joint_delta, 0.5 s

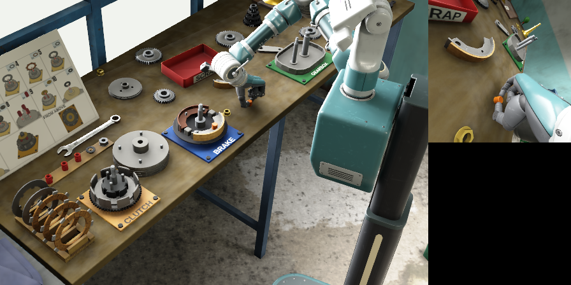R joints 108 48 -134 109 -92 97 -28, 409 -299 857, -25 4 -97, -18 -98 1, 5, tips 17 32 107, 18 60 108, 6 45 64, -10 43 56, -21 41 51. Torso joints 663. Base. Camera -75 1145 2044, 29 -69 -67, -91 -42 3

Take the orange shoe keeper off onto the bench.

R474511530497484517499507t500495500i499506500m500499502r500500501l500499501 T499 B500500500
